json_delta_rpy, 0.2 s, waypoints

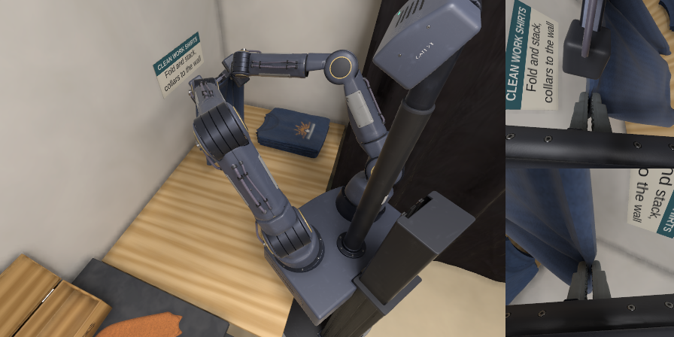R 709 -28 426, 79 -21 -58, 62 22 76, 6. L 650 134 426, 79 -25 -56, -61 -22 -76, 5. Base. Camera -203 453 980, 58 -35 -74, -56 -83 -5

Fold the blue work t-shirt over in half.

{"right": {"position": {"x": 33.7, "y": -53.9, "z": 5.5}, "rotation": {"roll": 1.3, "pitch": -3.8, "yaw": 4.0}, "grip": 0.01}, "left": {"position": {"x": 23.3, "y": -59.2, "z": 4.5}, "rotation": {"roll": 0.9, "pitch": -3.6, "yaw": 4.3}, "grip": 0.00}, "base": {"forward": 0.7, "left": -0.6, "turn_left": 0.0}}
